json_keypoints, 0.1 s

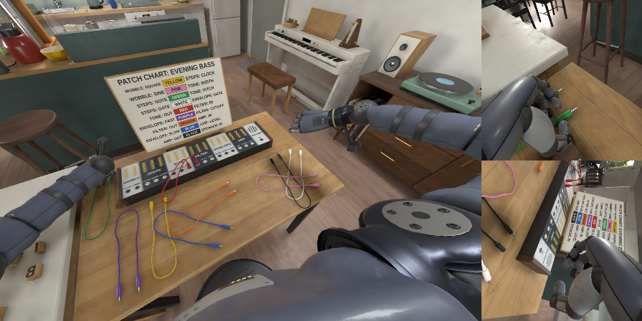R 504 -438 174, 70 -12 -70, 17 99 0, 10, tips 17 29 106, 17 65 108, 6 44 74, -10 41 66, -22 40 59. L 694 353 15, 39 -10 -91, -24 -97 0, 11, tips 18 -28 106, 18 -65 107, 6 -43 74, -10 -40 66, -22 -39 60. Base. Camera 120 -28 605, 58 -24 -78, -38 -93 0
{"right": {"points": [420.4, -423.6, 258.6, 501.9, -453.1, 174.2, 507.1, -423.2, 174.2], "thumb": [17.0, 29.0, 106.3], "index": [17.4, 65.2, 107.9], "middle": [5.8, 43.5, 73.9], "ring": [-9.8, 40.5, 65.8], "little": [-21.8, 39.6, 59.4]}, "left": {"points": [646.9, 364.8, 124.4, 690.2, 337.5, 14.7, 697.8, 368.0, 14.6], "thumb": [17.7, -27.9, 105.7], "index": [17.9, -65.2, 107.4], "middle": [6.2, -43.4, 74.0], "ring": [-9.9, -40.3, 66.2], "little": [-21.7, -39.4, 59.7]}, "base": [0.0, 0.0, 0.000]}

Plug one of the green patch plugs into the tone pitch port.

{"right": {"points": [421.0, -424.1, 258.0, 502.5, -453.5, 173.6, 507.6, -423.8, 173.6], "thumb": [17.1, 29.1, 106.3], "index": [17.5, 65.5, 107.8], "middle": [5.7, 43.7, 74.2], "ring": [-9.8, 40.5, 65.5], "little": [-21.7, 39.6, 59.5]}, "left": {"points": [651.8, 362.7, 107.3, 694.6, 335.0, -2.5, 702.8, 366.8, -2.4], "thumb": [17.7, -26.9, 106.7], "index": [17.9, -61.2, 107.3], "middle": [6.1, -43.3, 74.6], "ring": [-10.0, -40.2, 66.6], "little": [-21.3, -39.7, 59.8]}}
